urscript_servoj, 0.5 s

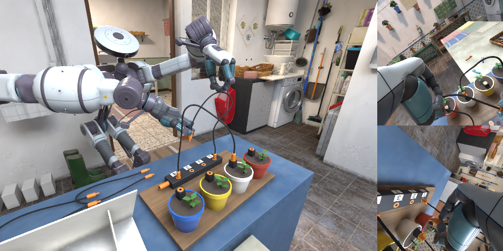R joints -28 117 65 106 111 -27 -104, 855 -251 178, 92 8 -38, -22 92 -33, 0, tips 24 44 133, 27 69 135, 9 56 79. L joints 144 13 -84 74 71 -70 47, 907 -154 313, 17 -5 -98, -93 32 -18, 0, tips 24 -48 134, 28 -64 136, 9 -56 79. Torso joints 282. Base. Camera 1167 -744 455, -51 76 -39, 83 56 0
servoj([-0.4825, 2.0351, 1.1410, 1.8572, 1.9449, -0.4685, -1.8228]) # right
rq_move(255) # right
set_thumb([0.024, 0.044, 0.133]) # right
set_index([0.027, 0.069, 0.135]) # right
set_middle([0.009, 0.056, 0.079]) # right
servoj([2.5109, 0.2251, -1.4732, 1.2946, 1.2351, -1.2187, 0.8173]) # left
rq_move(255) # left
set_thumb([0.024, -0.048, 0.134]) # left
set_index([0.028, -0.064, 0.136]) # left
set_middle([0.009, -0.056, 0.079]) # left
set_torso([0.282])
set_base([0.000, 0.000, 0.0000])

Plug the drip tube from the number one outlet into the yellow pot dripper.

servoj([-0.4358, 2.0778, 1.0444, 1.8676, 1.2923, -0.3529, -0.8740]) # right
set_thumb([0.027, 0.064, 0.122]) # right
set_index([0.031, 0.051, 0.124]) # right
servoj([2.5182, 0.1725, -1.4934, 1.2517, 1.2038, -1.2478, 0.8951]) # left
rq_move(254) # left
set_thumb([0.028, -0.071, 0.120]) # left
set_index([0.033, -0.043, 0.120]) # left
set_middle([0.009, -0.056, 0.078]) # left
set_torso([0.284])
